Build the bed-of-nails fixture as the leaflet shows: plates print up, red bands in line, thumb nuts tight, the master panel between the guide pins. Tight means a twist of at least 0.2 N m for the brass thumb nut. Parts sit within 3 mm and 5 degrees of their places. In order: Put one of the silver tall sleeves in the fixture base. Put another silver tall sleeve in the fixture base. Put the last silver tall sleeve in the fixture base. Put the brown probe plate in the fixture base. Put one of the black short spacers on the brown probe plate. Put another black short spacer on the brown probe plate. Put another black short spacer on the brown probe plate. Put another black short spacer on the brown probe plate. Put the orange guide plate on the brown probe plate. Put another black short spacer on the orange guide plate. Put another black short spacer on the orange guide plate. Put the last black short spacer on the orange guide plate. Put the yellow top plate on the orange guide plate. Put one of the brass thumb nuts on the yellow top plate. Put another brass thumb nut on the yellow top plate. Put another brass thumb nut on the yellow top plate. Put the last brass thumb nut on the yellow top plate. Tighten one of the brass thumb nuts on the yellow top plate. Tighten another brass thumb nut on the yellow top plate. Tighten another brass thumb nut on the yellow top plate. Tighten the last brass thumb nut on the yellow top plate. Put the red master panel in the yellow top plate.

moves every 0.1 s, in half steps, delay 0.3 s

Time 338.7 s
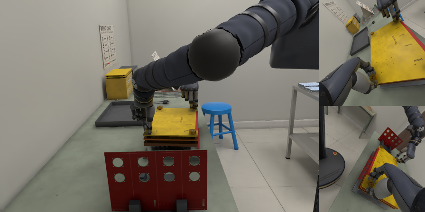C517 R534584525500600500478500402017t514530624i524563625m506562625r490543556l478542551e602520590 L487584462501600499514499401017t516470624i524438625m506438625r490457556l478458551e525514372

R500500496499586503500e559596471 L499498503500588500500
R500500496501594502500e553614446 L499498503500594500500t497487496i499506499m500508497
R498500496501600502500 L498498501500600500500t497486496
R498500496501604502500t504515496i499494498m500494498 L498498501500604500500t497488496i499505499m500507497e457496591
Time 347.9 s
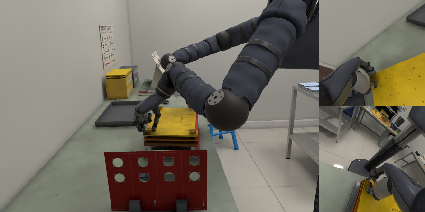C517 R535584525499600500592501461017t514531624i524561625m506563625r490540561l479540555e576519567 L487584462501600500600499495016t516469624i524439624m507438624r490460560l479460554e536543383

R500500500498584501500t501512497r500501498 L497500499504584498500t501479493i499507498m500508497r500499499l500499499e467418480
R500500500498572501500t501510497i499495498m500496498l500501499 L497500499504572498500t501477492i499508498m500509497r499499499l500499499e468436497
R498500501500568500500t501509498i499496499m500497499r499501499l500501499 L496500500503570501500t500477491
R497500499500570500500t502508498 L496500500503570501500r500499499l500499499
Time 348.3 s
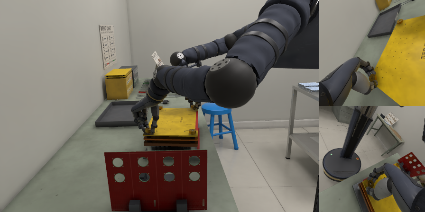C517 R535584525499600501538501407017t515530624i524561625m506562625r490541558l479541552e591523581 L487584462501600498567498426016t516469624i523439624m505438624r490459558l479460552e532525371

R497500499498570501500t502510498r499501499 L496500500502570499500t499479492m500508496r500499499
R500502500498572501500r500502499 L494500501502574499500
R499502498498580501500t501510498e555530510 L495500502502582499500
R499502498500586500500e562570488 L495500504502588499500
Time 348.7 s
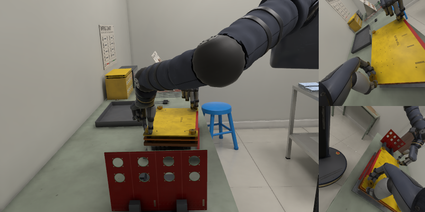C517 R535584525500600501484501401018t515529624i524561625m506563625r490542557l478542551e602524588 L487584462500600499519499402016t516469624i523438625m506437624r490458557l478458551e527517371

R499502498499592498500e563602461 L497500503502594499500
R497502499500598500500e554608439 L497500503502600499500
R498502501500604500500t504508498i500498499m500497499 L497500503502604499500
R498502501500608500500t503507498m500498499 L497498503502606499500t498481493i499508497m500508497r500499500
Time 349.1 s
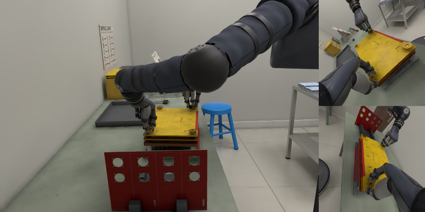C517 R535584525499600500431500427018t514529625i523561625m506563625r490543556l478542551e614531590 L487584461500600499460500408016t516469624i523438625m506437624r490458556l478458551e521521381

R498502501500608500500t501503499i500499499m500499499 L498498505500608500500t499491498i500504499m500504499e464494591
R500500500500606500500t499500500i499500500m500501500 L498498505500608500500t500501500i500499500m500501500r500501500
R500500500502576499500t499499500i499502500m500502500 L500498504500576500500t501502500i500498500m500499500r500501500
R500502500t500497500i500503500m500503500 L500500504500532500500t500503500i499497500m500497500
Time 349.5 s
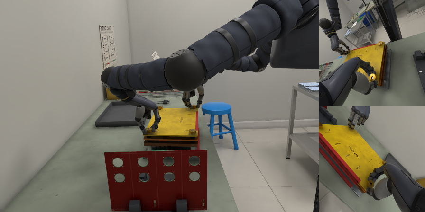C517 R535584525499600499400499496018t514529625i524561625m506563625r490543556l478542551e621551576 L487584461500600500408500461016t516469623i523438625m506437624r490458556l478458551e513524399

R500504500503474497500t500496500i500504500m500504500 L499500503500476500500t499503500i500497500m500496500
R502504499501424497500t501495500i500507500m500505500r500499502l500499501 L501500502499426498500
R502502499502400499500t501498500r500498506l501498505 L502500499499400498500i500499500m500500499e522504427
R502500499500394500500r500499504l500499504 L502500499500394500500t500502500i500499500r500500501l500500501
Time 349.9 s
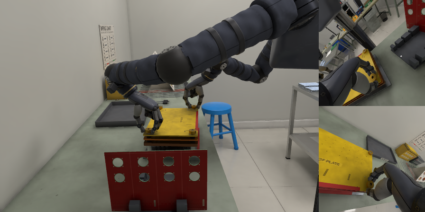C517 R534584525499600500412499548023t513526625i523563625m506565625r490543556l478542551e618559563 L486584462500600500401500514022t517471624i523435625m506435624r490458556l478458551e510523410

R502498499499396498500t501501500r500498506l500499503 L500498500500396500500t499502500i500499500m500499500r500501502l500501501
R501498502499400498500r500499505l501498503 L500498500502400499500i500498500m500498501r500501506l501502505
R501500502498402501500l501498503e469432542 L502500499503404501500r500501504l500501503e541480416
R501500502498404501500r500500502 L502500499501406502500t499501500l501502504
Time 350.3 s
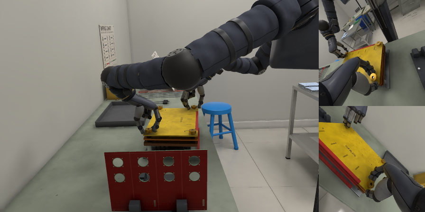C517 R534585525500600501401500483032t514523625i523570625m506570625r490542560l478540555e621549578 L486585462500600499413500450026t516474624i523433625m506433624r490458556l478458551e514524397

R499498503497408499500r500500501l500500501 L502498499502408499500m500499501r500500502l501502503
R500498500497416499500l500501501 L502498499503416501500
R499498498497424499500 L500500500501424502500r500500502l500500502
R500500500499426498500l500501501 L503500501500428500500r500500502e520494476
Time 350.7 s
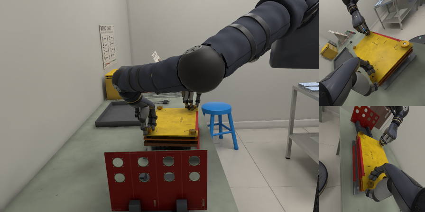C517 R535585525499600501439501421031t515524625i523570625m506570625r490541565l479538558e615536587 L486585462500600499470499405029t515475624i523431625m506431625r490459561l478460555e522520379

R500500500500428500500 L503500503502428499500r500500502l500500501e525518482
R500500500500428500500 L501500502500430500500r500500502l500500501e529542491
R500500500502424499500 L501500502500426500500r500500502l500500501e533564505
R500498500502414499500e428470457 L500500500500412500500
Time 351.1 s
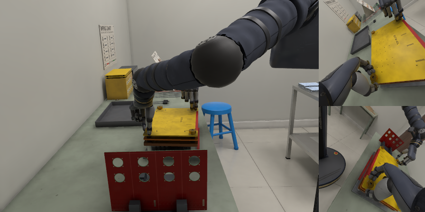C517 R534585525499600500495500400031t515524625i523570625m506570625r490541566l479539559e603532584 L486585462501600499529499404030t515476624i523431625m506430625r490460564l479461558e527517371

R500500500502404499500 L499500498498400501500e522582540
R498500501502396499500 L497498499498394501500
R500500500502394499500t500506500i500496500m500495500e434460444 L498500501498392501500t500497501i500504501m500505500
R500498500502394499500e437442452 L498500501498392501500
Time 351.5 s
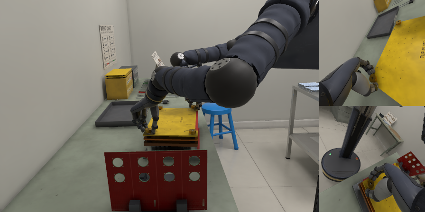C517 R535585525499600500552500415031t515524625i523570625m506570625r490541566l479539559e589528576 L487585462501600500577499436030t515476624i523431625m506430625r490460566l478461559e534528371

R498500501502408499500t500506500i500496500m500495500 L501500502497406499500t500496500i500505500m500506500
R500500500500448500500t500504500i500496500m500496500 L503500503496448500500t500498499i500502499m500501499
R500500500500484500500t500500499i500496500 L503500503496484500500t501489497i500506498m500505498r500500498l501499499
Rt501508497i500497499m500497498 Lt502479494i499510497m500509496r500500497l501499498
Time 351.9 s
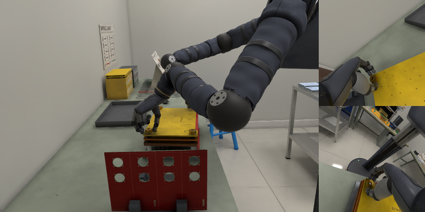C517 R535584525499600500598501478024t515528625i523567625m506566625r490541566l479539559e575519565 L486584462500600502599500512026t515475625i523433626m506434626r490460566l478461559e537547388

Rt502519494i499493498m500493497r500500497l500500498 Lt503471489i498514495m499514494l501499497
R500500500500514500500t503527490i499490496m499489495l501500497 L500500500499514498500t503474490i498511496r500500497
R500500500500554500500t503528489i498488496m499488495r500500497e517506523 L498500501499554498500t502482494i499507498m500510496r500500497l500500498
R503500501500590500500t503526490r500500497l501501498 L497500499500590500500t502480493i499508497r500500497l500500498
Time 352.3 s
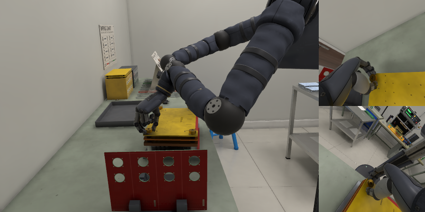C517 R534584525500600500600500501020t515529624i523564625m506564625r490541566l479539559e572518562 L486584462500600500594500535018t515470624i524438624m506436625r490460564l479461558e537552395

R503500501500604500500m500488495l501501498 L500500500502604499500t501477492i499509498m500510496r500500497l500500498e495418399
R502500499498606501500r500500497l500500498 L500500500502608499500t500475491i498509497m499511496r500500497l500499498
R502500499498606501500t504524491i499489497m500490496r500500497l500500498e570518568 L500500500502606499500t499476491m500510496l500499498
R502500499498600501500t503522492i499490497m500491496l500500498 L500500500503600501500t499478492i499508497m500509496r500499498l500499498e478414455
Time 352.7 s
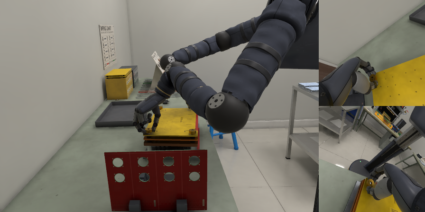C517 R534585525500600500594501465016t514532624i523564625m506562624r490540562l479540556e576519566 L486585462501600499600499499016t517470624i523440624m506438624r490460561l479460555e536545385

R502498499498588501500t503521493i499491497m500492497r500501497l500501498 L500500500504588500500t499480493i499507497l500499498e470418476
R501498497498576501500t503519493i499492497m500493497l500501498 L499500498504574498500i499506498m500508497r499499498e470434492
R501500497498570501500t503518494 L497500499502568499500t498481494r499499499
R501500497498570501500t503517495i499493498r499501499l500501499 L497500499503570501500e480486513
